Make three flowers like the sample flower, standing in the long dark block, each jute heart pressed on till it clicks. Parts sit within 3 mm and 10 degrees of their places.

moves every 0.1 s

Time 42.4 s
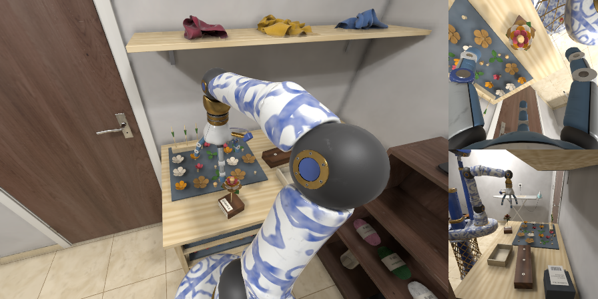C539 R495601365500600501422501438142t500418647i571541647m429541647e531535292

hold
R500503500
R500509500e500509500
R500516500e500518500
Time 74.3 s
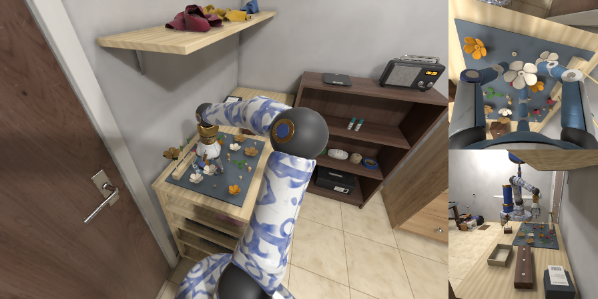C539 R484631385497600503423496564055t500465647i530518647m469518647e531545321

R466462519m501500500e479505517
R462468522
R458473523
R456478525
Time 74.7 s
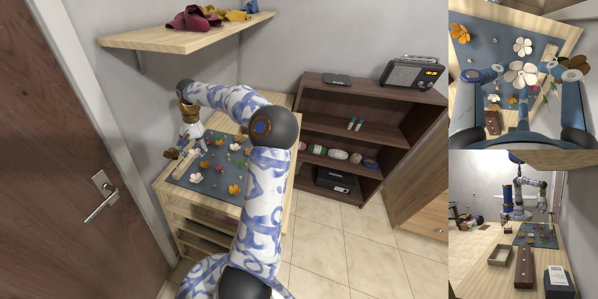C539 R469616393496600502423496563056t500465647i530518647m469519647e522549331

R455481525
R458487523501500499500
R464493520m501499500
R474497514
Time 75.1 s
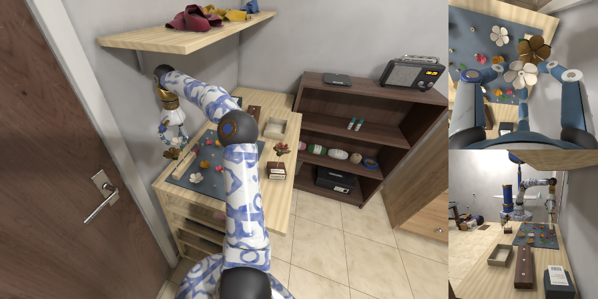C539 R452608403497600502423496563056t500465647i531518647m469519647e505559343

R485500508
R493501503
R497501502
hold
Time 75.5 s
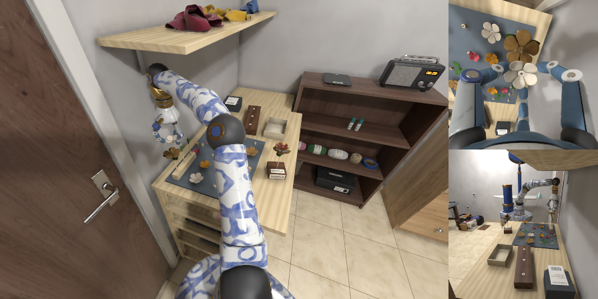C539 R446608406497600502423496563055t500465647i531518647m469518647e500562345

hold
R500500500
hold
R500500499
R499501493
R498501487501499500500i499500500
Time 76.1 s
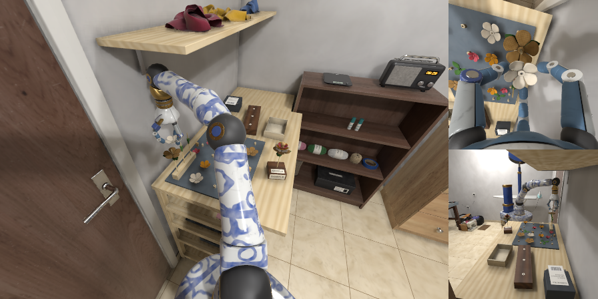C539 R446608405497600503423496563055t500465647i531518647m469518647e501562344

R498502484
R498502485500498500500i499500499m500498499
R498503490
R498503494
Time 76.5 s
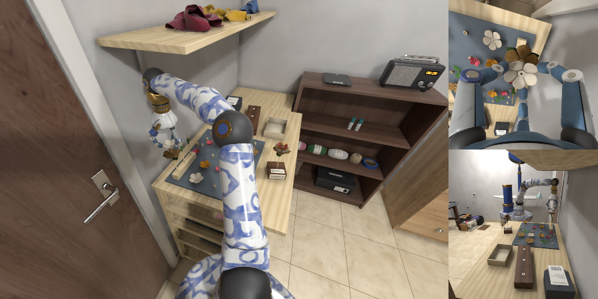C539 R445609399497600504421495562055t500465647i530518646m469518646e504558342

R500504496m501500500
R500504498e500497497
R500504500
R500504500
